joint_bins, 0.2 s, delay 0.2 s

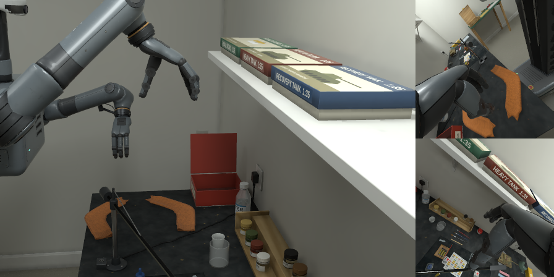R joints 80 89 -34 93 -90 96 -154, 519 -282 585, 0 0 -100, 100 0 0, 96, tips 17 -13 122, 29 106 123, 6 107 125, -18 107 121. L joints -19 56 24 130 101 -96 -64, 347 339 214, 1 0 -100, -1 100 0, 37, tips 17 -20 123, 26 -74 125, 6 -74 125, -15 -74 121. Torso joints 693. Base. Camera 485 -1364 822, 11 94 -31, 99 -11 3

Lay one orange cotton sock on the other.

128 128 128 128 128 128 128 255 128 128 128 128 128 128 128 128 128 128 128 128 128 125 105 117 112 136 105 100 128 128 128 128 128 128 128 128 128 128 128 128 128 128 128 128
